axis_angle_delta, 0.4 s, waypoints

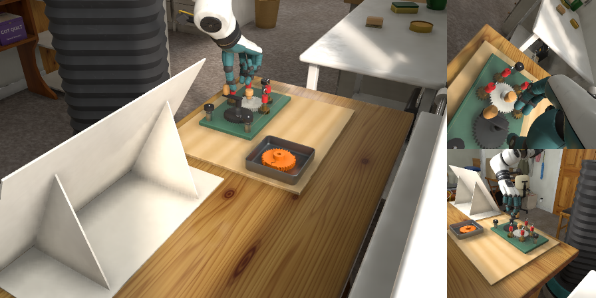R 376 -481 117, 6 -4 -100, 61 79 0, 34, tips 15 22 124, 24 72 126, 6 72 125, -10 40 64, -22 39 56. Base. Camera 305 -1421 550, 3 83 -56, 100 -3 1

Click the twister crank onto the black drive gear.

position: 1.4 -1.3 6.3; rotation: 0.57 0.70 -0.42 4.2; gripper: 3.4; thumb: 0.0 0.0 0.0; index: 0.0 -0.1 0.0; middle: 0.0 0.0 0.0; ring: 0.0 0.0 0.2; little: 0.1 0.0 0.3
base: 0.0 0.0 0.0
